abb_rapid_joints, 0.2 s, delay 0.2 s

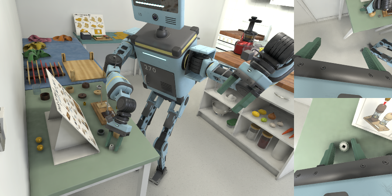R joints 109 -16 -107 47 -114 59 66, 632 132 16, 49 7 -87, 17 -99 2, 42. L joints 117 67 -40 69 96 -115 -40, 497 527 390, 33 -39 -86, -76 -65 0, 110. Torso joints 404. Base. Camera 1127 622 678, -73 -48 -49, -60 80 11
T_ROB_R: MoveAbsJ [108.6,-15.9,-107.5,47.3,-114.4,59.0,65.6], vmax, fine, tool0;
T_ROB_R: g_MoveTo 41.8;
T_ROB_L: MoveAbsJ [116.8,67.2,-40.3,69.4,95.6,-115.0,-40.4], vmax, fine, tool0;
T_ROB_L: g_MoveTo 110.0;
Set_torso [403.9];
Set_base [0.0,0.0,0.0];

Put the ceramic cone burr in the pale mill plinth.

T_ROB_R: MoveAbsJ [108.5,-15.8,-107.5,47.4,-114.5,58.8,65.6], vmax, fine, tool0;
T_ROB_R: g_MoveTo 4.6;
T_ROB_L: MoveAbsJ [116.8,67.2,-40.3,69.4,95.6,-115.0,-40.3], vmax, fine, tool0;
